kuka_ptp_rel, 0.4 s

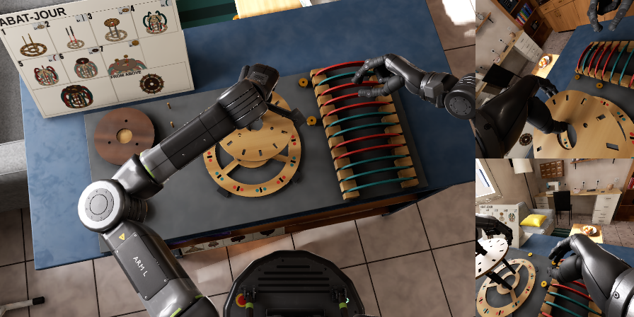R joints 75 46 -75 91 95 -36 35, 563 -79 236, -10 69 -71, 97 24 10, 14, tips 15 32 124, 24 61 126, 6 61 125, -10 40 66, -21 39 60. L joints 77 41 -68 102 59 -75 38, 538 139 222, 0 0 -100, -94 34 0, 62, tips 14 -2 124, 24 -78 125, 7 -79 125, -10 -42 56, -22 -42 51. Torso joints 323. Base. Camera 138 190 1165, 27 1 -96, 0 -100 -1

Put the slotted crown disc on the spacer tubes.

R: PTP_REL {A1 -0.01, A2 -0.01, A3 0.01, A4 -0.04, A5 0.04, A6 -0.01, A7 -0.05}
R: GRIP(13.8)
L: PTP_REL {A1 -1.00, A2 0.00, A3 -0.31, A4 -0.09, A5 -0.91, A6 0.87, A7 0.10}
L: GRIP(46.6)
